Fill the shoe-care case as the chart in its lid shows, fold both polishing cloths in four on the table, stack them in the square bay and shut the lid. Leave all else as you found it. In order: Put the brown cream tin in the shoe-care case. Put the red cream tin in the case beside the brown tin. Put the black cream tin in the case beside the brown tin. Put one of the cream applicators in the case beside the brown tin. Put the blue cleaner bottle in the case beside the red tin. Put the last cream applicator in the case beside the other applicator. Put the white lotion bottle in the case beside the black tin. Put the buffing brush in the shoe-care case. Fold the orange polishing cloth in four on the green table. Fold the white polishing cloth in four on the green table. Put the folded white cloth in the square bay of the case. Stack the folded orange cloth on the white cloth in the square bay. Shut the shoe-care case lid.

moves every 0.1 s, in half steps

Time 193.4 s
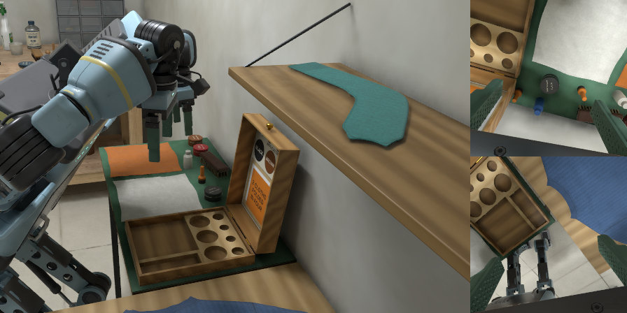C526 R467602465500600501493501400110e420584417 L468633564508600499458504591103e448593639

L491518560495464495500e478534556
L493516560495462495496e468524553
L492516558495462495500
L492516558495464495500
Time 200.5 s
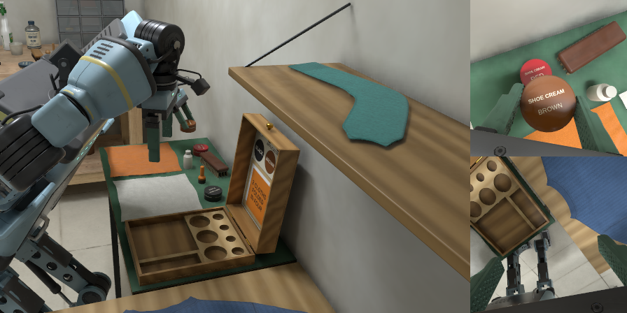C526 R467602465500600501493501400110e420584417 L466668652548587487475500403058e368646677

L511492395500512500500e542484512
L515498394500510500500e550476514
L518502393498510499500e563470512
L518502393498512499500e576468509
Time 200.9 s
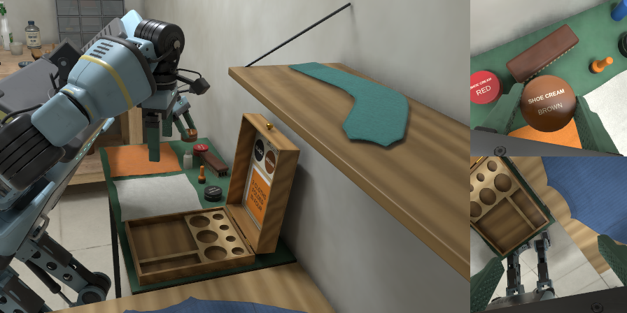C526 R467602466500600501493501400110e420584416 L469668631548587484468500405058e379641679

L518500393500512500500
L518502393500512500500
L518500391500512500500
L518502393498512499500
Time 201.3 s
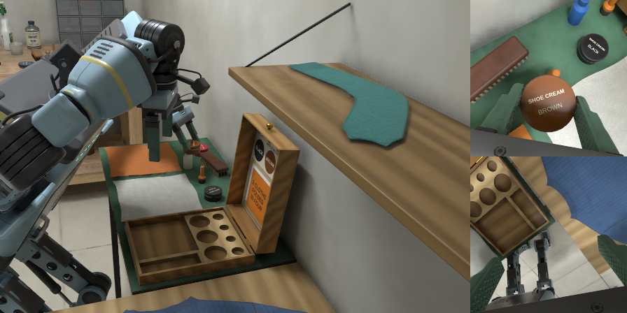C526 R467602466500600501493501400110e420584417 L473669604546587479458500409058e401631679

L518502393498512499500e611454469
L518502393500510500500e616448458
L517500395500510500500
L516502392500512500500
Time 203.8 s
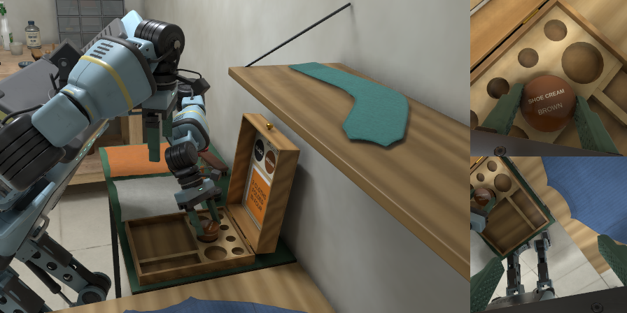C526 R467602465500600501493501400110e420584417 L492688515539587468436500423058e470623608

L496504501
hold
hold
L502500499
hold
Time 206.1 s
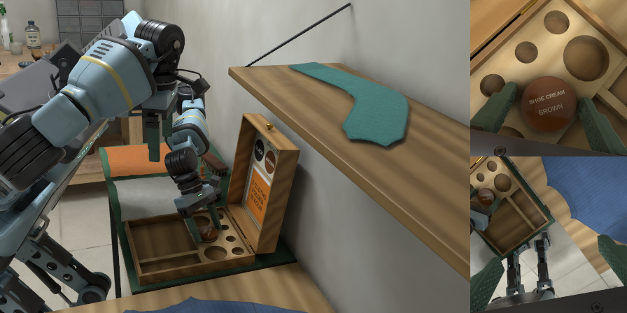C526 R467602465500600501493501400110e420584417 L491693515538587468436500423073e470625607

L498482501
L497462503
L495444511
L492434523500498500500
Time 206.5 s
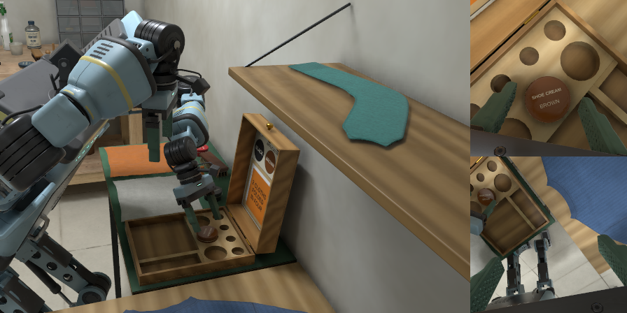C526 R467602465500600501493501400110e420584417 L491685516538587468436500423073e470621609

L489440545500496500500e484458541
L487454567500494500500
L484466587500492500500
L482476595500492500500
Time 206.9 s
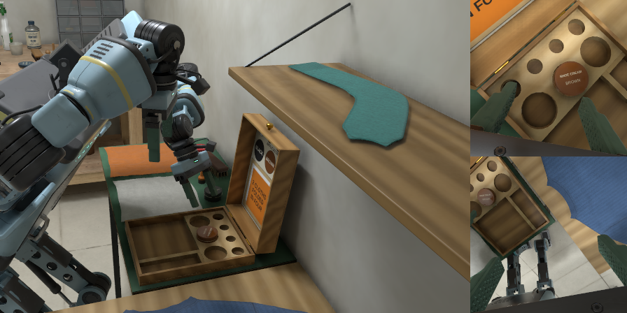C526 R467602465500600501493501400110e420584417 L487674532540587470440500420073e465615623

L485482598500490500500e458488588
L486488602502488501500
L488494603502490501500
L491500604500490500500
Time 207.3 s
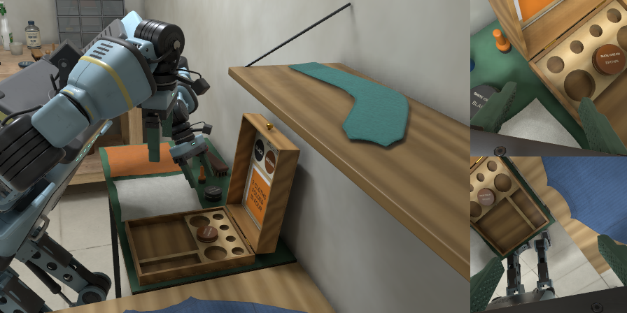C526 R467602465500600501493501400110e420584417 L485671552542587473446500416073e455614643

L491502606500488500500e429512590
L491502606502488501500
L492500602502490501500
L491500604499490502500
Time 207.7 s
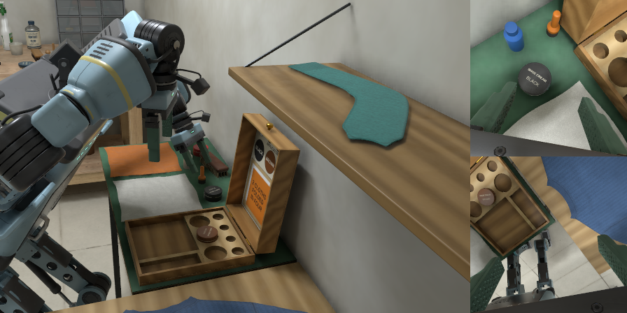C526 R467602465500600501493501400110e420584417 L483671578544587477454500411073e438619662

L491500606500488500500
L491500606500488500500
L491502606502488501500
L491502604502488501500
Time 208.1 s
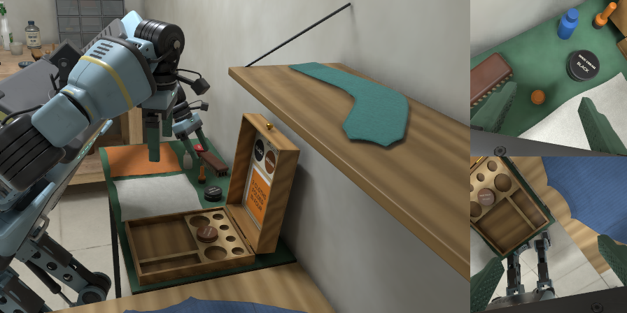C526 R467602466500600501493501400110e420584417 L481671598546587481461500408073e415627675

L491500604500488500500
L491500606500488500500
L489500605500490500500
L491500604500490500500e420532504
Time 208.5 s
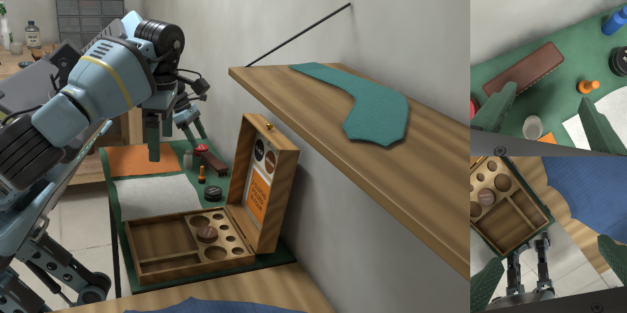C526 R467602466500600501493501400110e420584417 L479671621548586484469500405073e394634680

L493502604502488501500e434532500
L493506604502488501500e443530496
L497514599500488500500
L501526592500488500500
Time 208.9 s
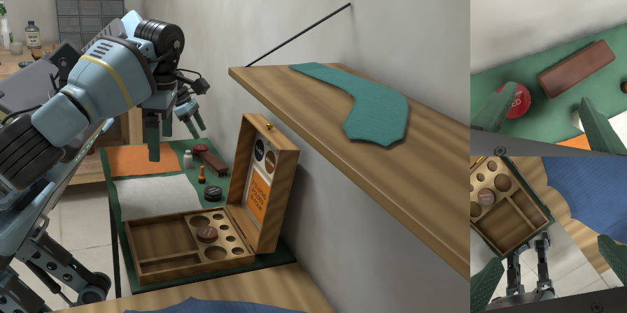C526 R467602466500600501493501400110e420584417 L478673644549586489477500403073e381640679

L505540572500492500500
L506548552502494501500
L504542530
L503530513500498500500e496508499
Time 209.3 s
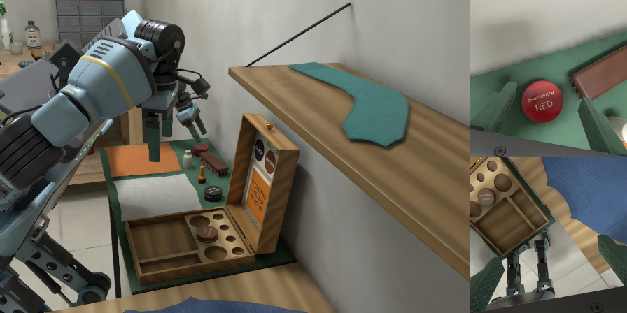C526 R467602466500600501493501400110e420584417 L479682656549587491482500402073e377641679

L501516504
hold
hold
hold
hold
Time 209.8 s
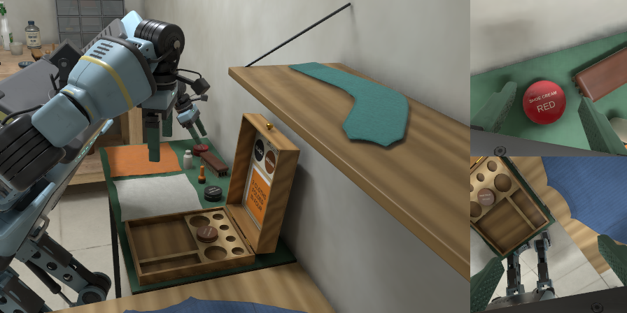C526 R467602465500600501493501400110e420584417 L479684657549587491482500402073e376642679

L500520500
L500542500
L500548500500498500500
L500544500
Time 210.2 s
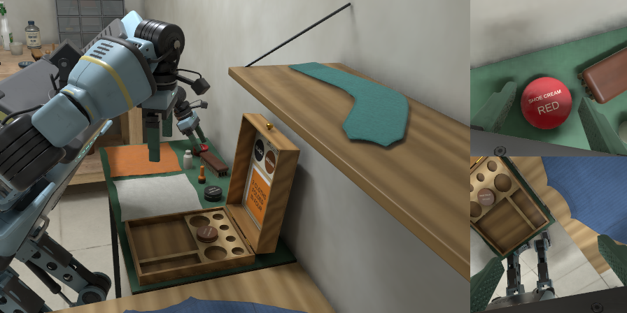C526 R467602466500600501493501400110e420584417 L479692657549587492483500401073e376641679

L500526500
hold
L500500500
hold
L500500500500500500495
hold
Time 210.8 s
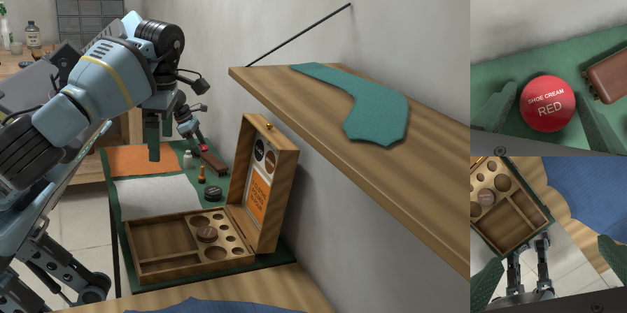C526 R467602465500600501493501400110e420584417 L479695657549587492483500401068e377641679

L500500500500500500495
L500500500500500500495
hold
L500500500500500500495
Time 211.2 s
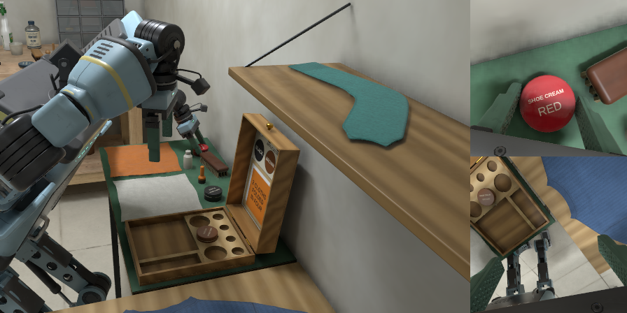C526 R467602465500600501493501400110e420584417 L479695657549587492483500401058e377641679

hold
L500500500500500500495
hold
L500500500500500500495
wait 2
L498482499
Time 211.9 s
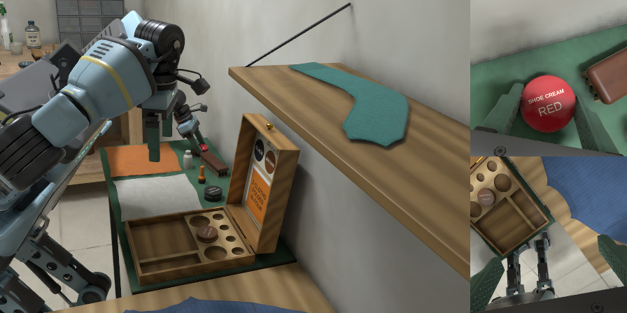C526 R467602465500600501493501400110e420584417 L479695657549587492483500401058e377641679

L497462497e494508498
L496438493e496508499
L493422488500502500500e500502500
L490422470500506500500e504500501
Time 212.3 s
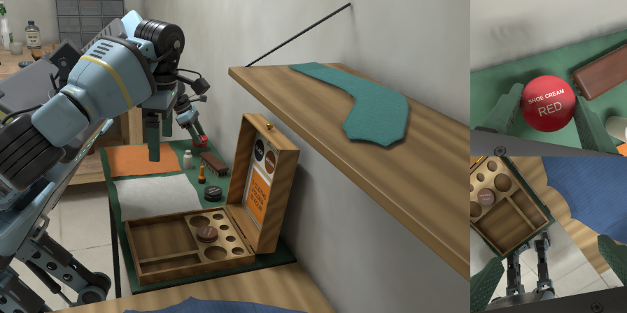C526 R467602466500600501493501400110e420584417 L478682655549587491483500402058e376642679

L490426447500510500500
L492440427500514500500
L495460413500516500500
L502480403500516500500
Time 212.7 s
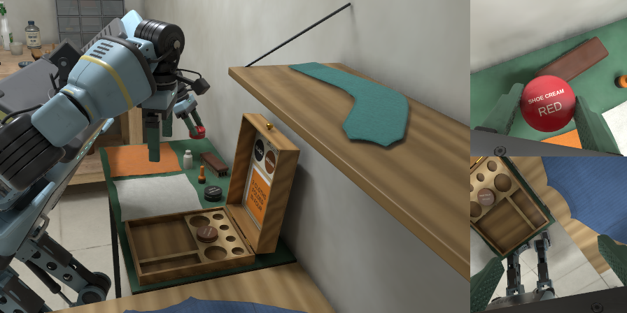C526 R467602465500600501493501400110e420584416 L476669640548587487473501404058e381639679

L510494397500514500500
L515500396500514500500
L513504394500514500500
L513504394498514499500
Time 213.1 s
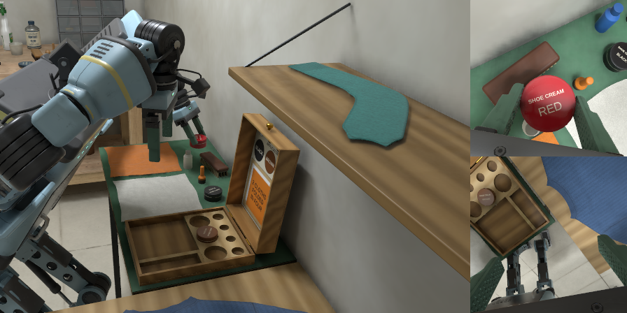C526 R467602466500600501493501400110e420584417 L478669617546587482463501407058e397632680

L513504394498516499500
L514502392500516500500e597462473
L515502394500514500500e602458464
L515502394501514498500e599462457
